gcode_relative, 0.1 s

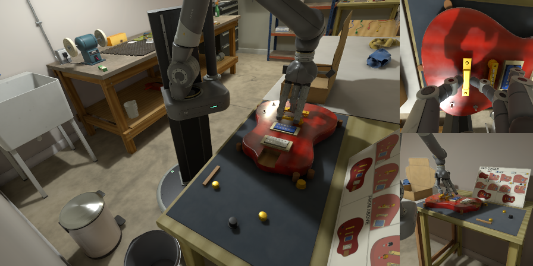R 343 370 940, 5 -5 -100, 66 -75 7, 12, tips 0 -18 176, 30 103 173, 0 17 178, -30 98 176. Base. Camera 995 -121 1386, -81 13 -58, 24 96 -11

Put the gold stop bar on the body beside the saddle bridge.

G91 G1 X-0.2 Y-0.9 Z-2.9 A0.0 B0.0 C0.0 S0.1
